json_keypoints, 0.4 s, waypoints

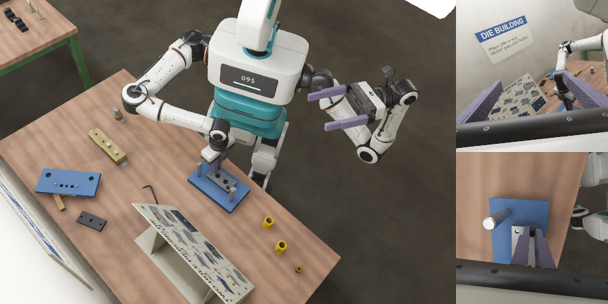R 333 -36 61, 1 -1 -100, -90 43 -1, 11. L 281 251 491, 51 -85 -15, -85 -47 -22, 128. Base. Camera 1012 154 1283, -53 -12 -84, -32 94 7
{"right": {"points": [332.4, -34.6, 180.8, 347.3, -42.5, 60.9, 318.9, -29.0, 60.6]}, "left": {"points": [220.6, 353.0, 508.8, 218.3, 216.2, 474.5, 344.7, 286.1, 507.1]}, "base": [0.0, 0.0, 0.000]}

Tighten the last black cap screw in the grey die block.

{"right": {"points": [332.1, -34.1, 181.3, 336.2, -44.7, 61.4, 330.1, -25.6, 61.2]}, "left": {"points": [220.3, 353.6, 508.8, 218.0, 216.9, 474.5, 344.4, 286.7, 507.1]}}
